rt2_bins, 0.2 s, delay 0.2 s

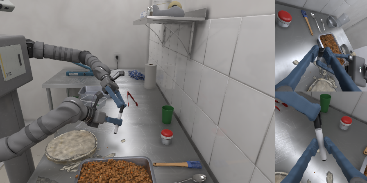R 651 -179 136, 64 56 -53, 73 -65 19, 14. L 668 -129 201, 49 -74 -47, -50 -68 54, 14. Camera 716 -901 565, 4 94 -35, 100 -3 3

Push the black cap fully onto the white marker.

0 128 128 128 128 128 128 255 126 124 121 128 128 128 255
